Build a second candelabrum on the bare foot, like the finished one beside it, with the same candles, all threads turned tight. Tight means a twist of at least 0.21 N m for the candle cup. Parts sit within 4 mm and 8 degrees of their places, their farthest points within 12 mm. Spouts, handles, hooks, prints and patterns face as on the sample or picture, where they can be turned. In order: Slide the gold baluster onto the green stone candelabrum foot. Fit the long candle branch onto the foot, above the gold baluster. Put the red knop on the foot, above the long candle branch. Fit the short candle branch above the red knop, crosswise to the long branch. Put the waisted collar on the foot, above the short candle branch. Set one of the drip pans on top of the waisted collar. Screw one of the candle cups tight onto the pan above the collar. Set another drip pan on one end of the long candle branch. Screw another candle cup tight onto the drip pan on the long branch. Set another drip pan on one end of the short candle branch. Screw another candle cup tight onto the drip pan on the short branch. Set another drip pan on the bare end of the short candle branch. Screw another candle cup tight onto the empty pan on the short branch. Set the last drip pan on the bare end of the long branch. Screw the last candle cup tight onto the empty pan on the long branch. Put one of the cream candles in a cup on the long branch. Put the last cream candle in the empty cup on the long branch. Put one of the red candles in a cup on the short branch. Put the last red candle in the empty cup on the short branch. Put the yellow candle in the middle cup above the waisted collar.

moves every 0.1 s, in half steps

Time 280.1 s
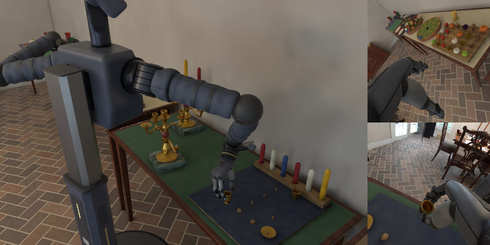C526 R534687472516592464422489438024t515527624i524566625m506565625r490541557l479541551e546592453 L340615641500600500519500402096t515512623i521394624m504394625r487393622l472396602e304591551

R436450591494494502500e523510561
R435450590495494504500
R435450590497494503500
R433452588496494501500
R432450587497494500500
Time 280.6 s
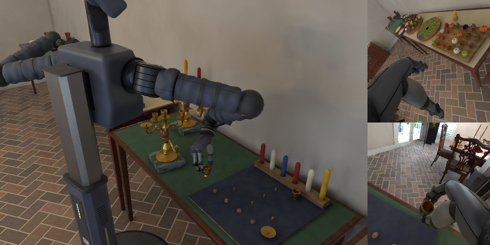C526 R516673496517591461427485434023t515527624i524566625m506565625r490542556l478542551e551596472 L340615641500600500519500402096t515512623i521394624m504394625r487393622l472396602e304591551

R432448587500492500500
R429446584502490499500e503504605
R428444582500490497500e497500613
R430442581502486496500e486498619
R430440578503482497500e476496620
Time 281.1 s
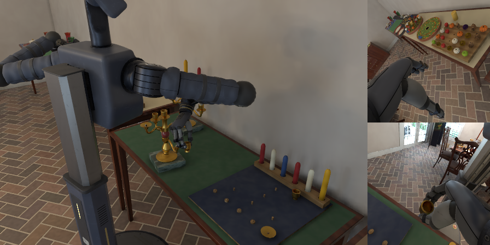C526 R497658519523590464434487426023t515527624i524566625m506565625r490542556l478542551e550597502 L340615641500600500519500402096t515512623i521394624m504394625r487393622l472396602e304591551

R427444578502482499500e467484625
R426452576502482499500e455464633
R423464579504482499500e446472622
R420474582507484499500e436486610
R418484583508486501500e427498599
